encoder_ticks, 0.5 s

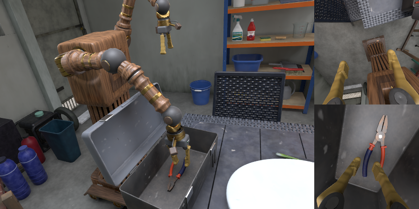R joints 103 14 2 59 -10 -38 88, 597 -359 54, 10 -4 -99, -99 8 -10, 32. L joints 160 5 32 102 -17 -63 37, 409 91 392, 0 0 -100, 0 -100 0, 100. Torso joints 372. Camera 818 -948 658, -39 79 -47, 92 38 -13
3224,2208,2072,2716,1939,1621,3053,32,3864,2101,2412,3207,1855,1328,2468,100,372

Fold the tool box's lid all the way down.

3476,2384,2105,2979,1946,1748,2885,41,3863,2102,2411,3205,1854,1327,2467,100,372
